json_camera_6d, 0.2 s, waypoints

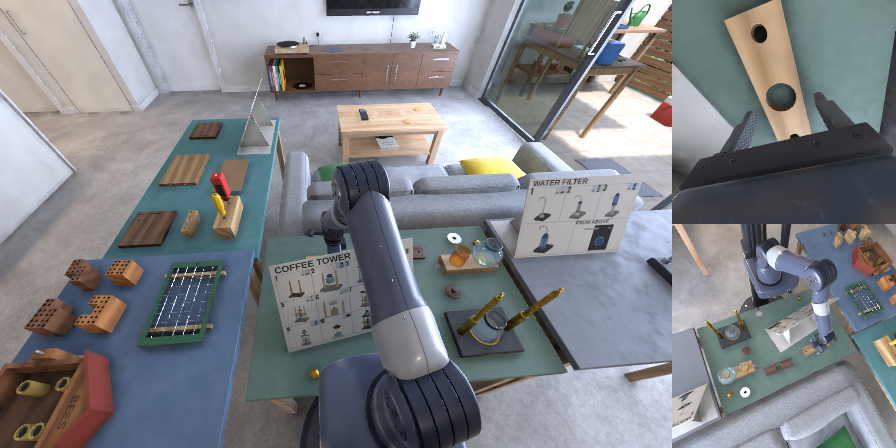R -9 135 974, 0 66 75, -7 -75 66, 84. Base. Camera 845, 0 -66 -75
{"arm": {"position": [-0.009, 0.135, 0.974], "rotation": [-0.998, 0.052, -0.045, -0.068, -0.751, 0.657], "gripper": 0.084}, "base": [0.000, 0.000, 0.000]}

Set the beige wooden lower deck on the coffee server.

{"arm": {"position": [-0.009, 0.143, 0.982], "rotation": [-0.998, 0.052, -0.044, -0.068, -0.750, 0.658], "gripper": 0.084}, "base": [0.000, 0.000, 0.000]}
